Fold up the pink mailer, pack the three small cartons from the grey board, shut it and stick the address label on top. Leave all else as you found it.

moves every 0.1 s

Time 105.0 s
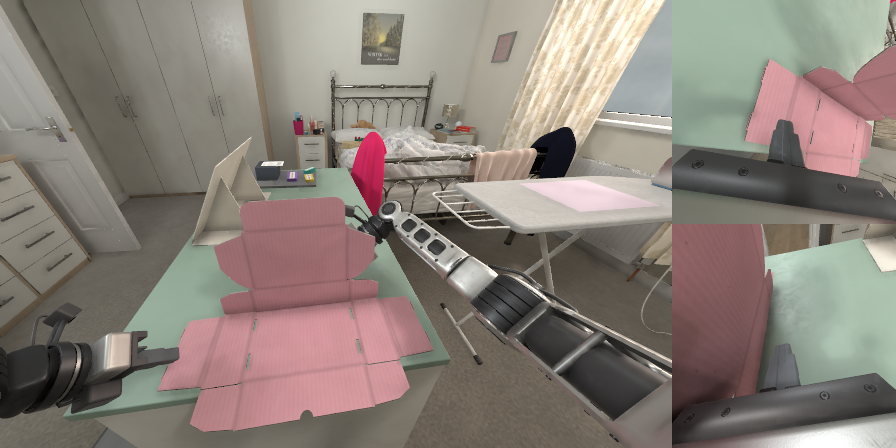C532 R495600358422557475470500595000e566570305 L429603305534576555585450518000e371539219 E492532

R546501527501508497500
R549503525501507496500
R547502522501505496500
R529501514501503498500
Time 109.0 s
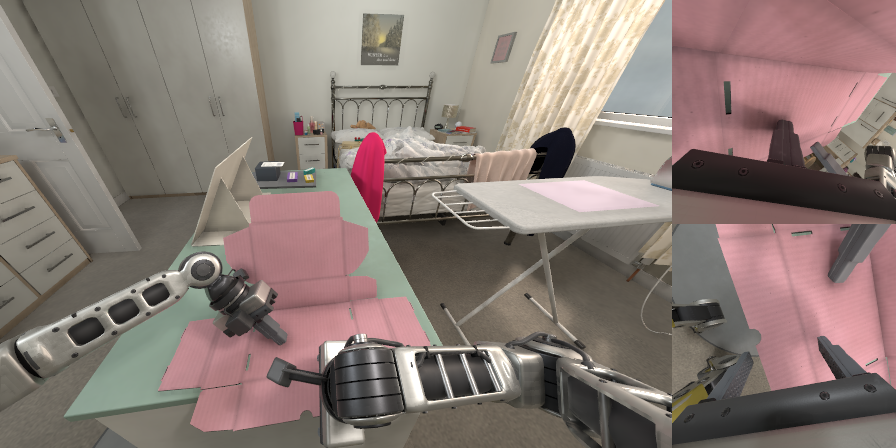C532 R495615296475592531493466594091e576586291 L474614319559580489580442511000e396570268 E492532

R498494515 Le500500501
R498487515
R498485511
R498483514500501500500
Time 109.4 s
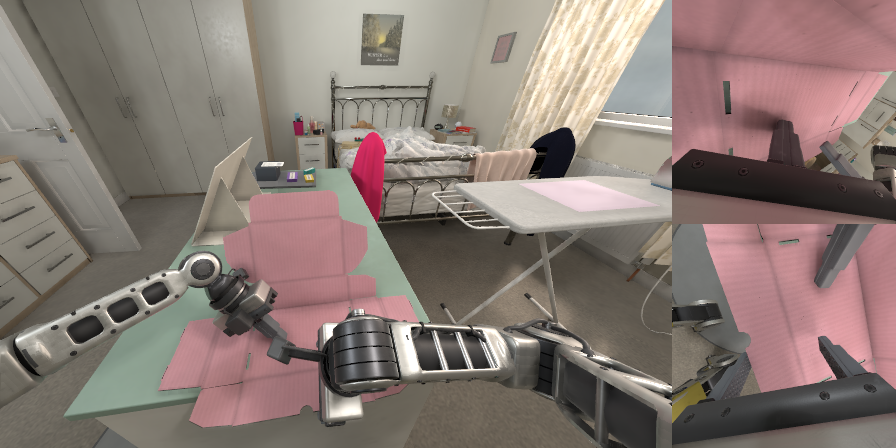C532 R495610301476592530492468594092e575583294 L473613319559580489580442511000e396569269 E492532

R497484515
R497485515
R497486515
R497486518
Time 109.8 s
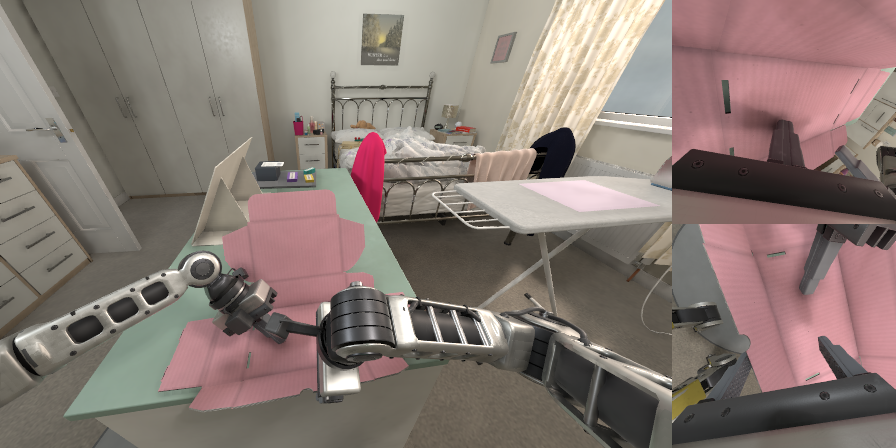C532 R494604305476593529492468594092e574580297 L473613319559580490580442511000e396569269 E492532

R497486521
R497486524
R497488525
R498492518
